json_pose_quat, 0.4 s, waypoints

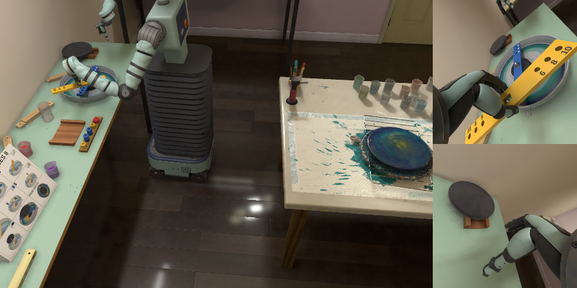R 475 -139 165, 0 1 -100, 71 -70 0, 81, tips 13 -10 103, 18 89 104, 3 90 105. L 447 339 143, 0 1 -100, -58 82 1, 33, tips 13 -16 104, 18 -61 105, 3 -62 105. Base. Camera -535 1916 1376, 10 -70 -71, -99 -14 0
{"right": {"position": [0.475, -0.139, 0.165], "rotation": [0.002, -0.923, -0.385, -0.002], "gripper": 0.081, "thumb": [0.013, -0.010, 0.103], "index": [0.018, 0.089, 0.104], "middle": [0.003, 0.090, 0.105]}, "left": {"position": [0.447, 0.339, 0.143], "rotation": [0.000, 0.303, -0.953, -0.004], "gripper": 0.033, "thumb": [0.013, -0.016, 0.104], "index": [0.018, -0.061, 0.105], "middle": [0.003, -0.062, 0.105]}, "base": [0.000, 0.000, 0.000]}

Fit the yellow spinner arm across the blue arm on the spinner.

{"right": {"position": [0.475, -0.140, 0.165]}, "left": {"position": [0.482, 0.189, 0.135], "rotation": [0.001, 0.057, -0.998, -0.003], "gripper": 0.018, "thumb": [0.016, -0.043, 0.096], "index": [0.018, -0.044, 0.100], "middle": [0.004, -0.052, 0.102]}}
